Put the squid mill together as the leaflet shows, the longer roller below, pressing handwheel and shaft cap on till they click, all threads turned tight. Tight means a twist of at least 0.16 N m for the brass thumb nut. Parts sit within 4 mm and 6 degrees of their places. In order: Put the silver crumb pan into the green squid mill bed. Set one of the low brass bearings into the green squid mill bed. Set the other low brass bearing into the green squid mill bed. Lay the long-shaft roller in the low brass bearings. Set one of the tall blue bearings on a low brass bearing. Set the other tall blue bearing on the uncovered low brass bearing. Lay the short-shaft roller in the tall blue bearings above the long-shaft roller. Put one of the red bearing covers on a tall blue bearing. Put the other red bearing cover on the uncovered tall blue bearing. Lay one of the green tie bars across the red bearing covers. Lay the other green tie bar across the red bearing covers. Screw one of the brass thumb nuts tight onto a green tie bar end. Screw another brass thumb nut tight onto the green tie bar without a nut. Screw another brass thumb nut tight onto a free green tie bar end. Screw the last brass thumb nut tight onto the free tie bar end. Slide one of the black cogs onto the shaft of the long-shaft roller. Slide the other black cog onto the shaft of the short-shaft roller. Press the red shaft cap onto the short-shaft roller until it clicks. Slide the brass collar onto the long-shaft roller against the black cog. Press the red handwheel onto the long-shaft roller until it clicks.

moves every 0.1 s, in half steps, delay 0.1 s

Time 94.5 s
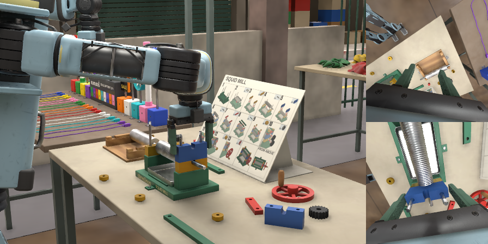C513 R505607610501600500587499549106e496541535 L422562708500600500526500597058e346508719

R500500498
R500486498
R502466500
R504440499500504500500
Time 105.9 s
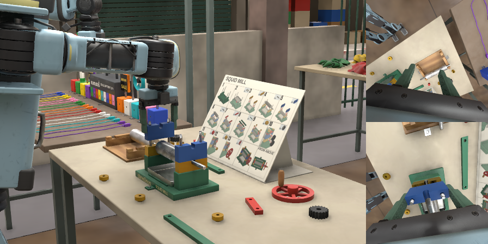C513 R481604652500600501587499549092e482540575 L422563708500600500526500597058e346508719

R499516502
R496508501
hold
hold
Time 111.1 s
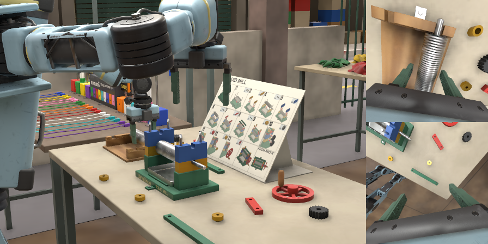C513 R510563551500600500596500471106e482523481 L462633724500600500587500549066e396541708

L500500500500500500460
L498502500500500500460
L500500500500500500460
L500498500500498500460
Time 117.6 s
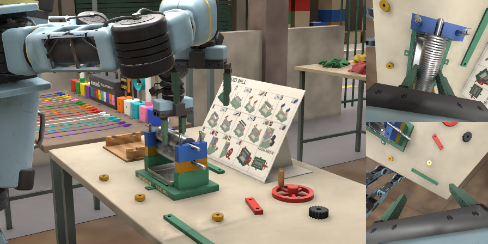C513 R510563551500600500596500471106e483523482 L491608632499600500587501549043e429527669

hold
L500496500
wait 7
L500500500500500500515
hold
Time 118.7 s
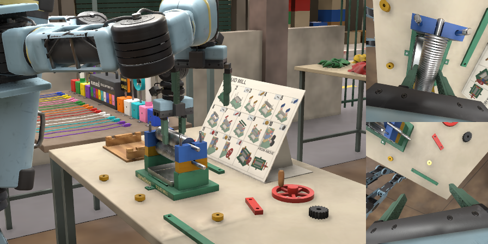C513 R510563551500600500596500471106e483523482 L491608632498600500587501549043e429527669

hold
hold
L498498500
L498484500
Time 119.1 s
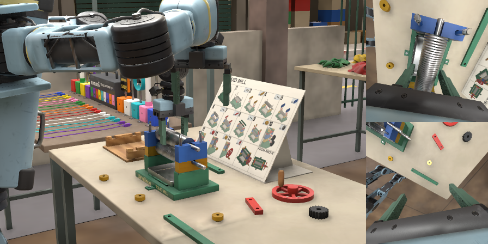C513 R510563551500600500596500471106e483523482 L491608632498600500587502549058e429527669

L500462500
L499436502500498500500
L491422515498496499500
L474432546495492497500e465450560
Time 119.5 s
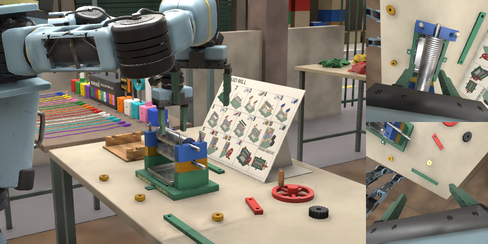C513 R510563551500600500596500471106e483523482 L490598632499600499587501549058e429523671

L459458576491488498540e449460585
L451486592491488496540e439482593
L452510596491488496540e432500591
L456522595490488494529e428508584
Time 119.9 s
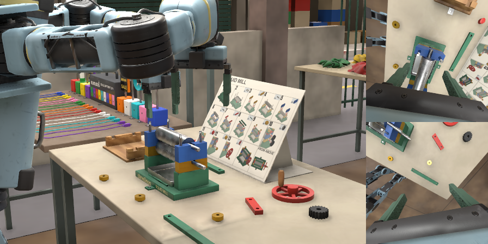C513 R510563551500600500596500471106e483523482 L482591649502600494583502556088e419515687

L455534593490490492500e426518576
L457538595492490492500e425524570
L461540594491488490500e425528562
L460546590489488490500e425532554
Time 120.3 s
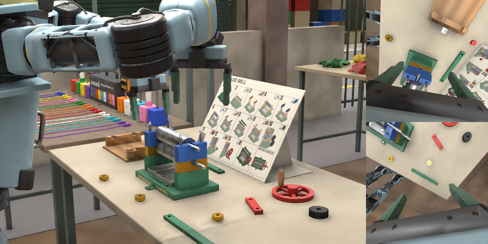C513 R510563551500600500596500471106e482523481 L472598669509599487578501563110e402518704

L467538582489490490500e428528542
L474532562492494492500e448524529
L485522539495496495500
L494508518
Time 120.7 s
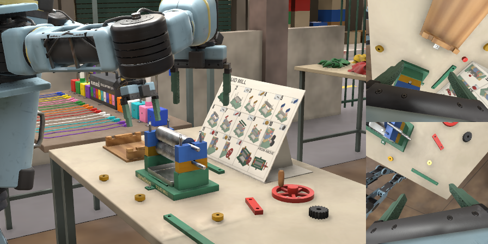C513 R510563551500600500596500471106e483523482 L465606685517597481574501568110e388525714

hold
hold
hold
hold
hold
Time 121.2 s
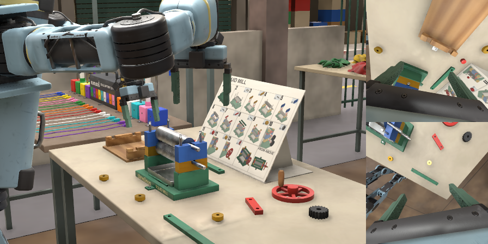C513 R510563551500600500596500471106e483523482 L465606686517597481573501568110e386525715

L500502500
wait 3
B500500499
B502503494
B505509486
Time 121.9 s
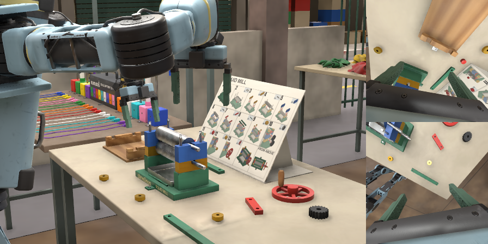C513 R510563551500600500596500471106e483523481 L465607686517597481573501568110e386526715

B508515476
L501502504 B512521467
B515525460
R500500502 B517529453
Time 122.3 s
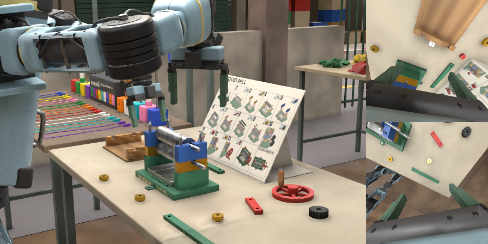C513 R508563549500600500594500465106e476523481 L472607687516597480578500563110e395526720

B519531448
B520533445
B521534443
B521535443
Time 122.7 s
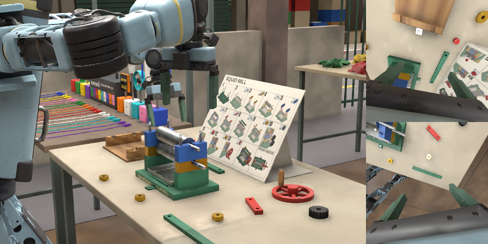C513 R502563545500600500587500451106e460523483 L488607687513597477586500550110e417526732

B520534445
B519531449
B517528454
B514524460
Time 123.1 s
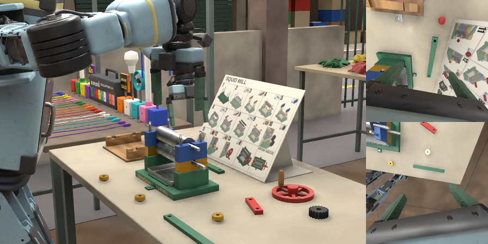C513 R496563543500600500578500437106e444523488 L505607685509597476594501535110e443526741

B511519467
B509514476
B505509485
hold
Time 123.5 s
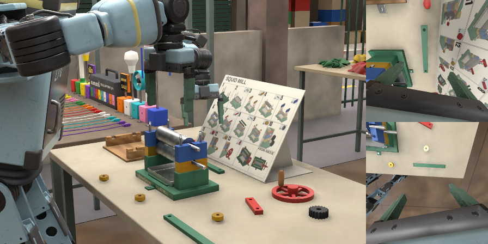C513 R492563541500600500571500430106e434523492 L516607681506597475597501526110e460526743

hold
hold
hold
hold
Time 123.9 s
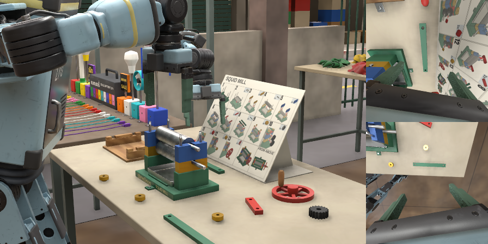C513 R491563541500600500570500429106e433523493 L516607681506597475597500525110e461526743

hold
hold
hold
L495498514
